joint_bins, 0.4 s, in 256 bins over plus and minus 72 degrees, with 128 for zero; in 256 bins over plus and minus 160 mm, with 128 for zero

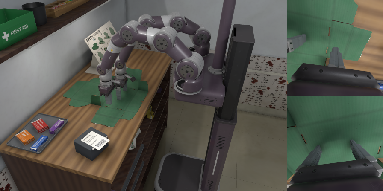R joints -20 60 21 72 0 27 21, 489 -35 15, 0 0 -100, 1 100 0, 94. L joints -7 49 26 75 0 32 5, 501 138 67, -3 0 -100, 2 100 0, 0. Torso joints 810. Base. Camera -23 1165 908, 24 -78 -57, -96 -29 -1

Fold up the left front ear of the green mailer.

128 128 128 128 128 128 128 255 141 120 140 145 126 117 117 0 128 128 128 128
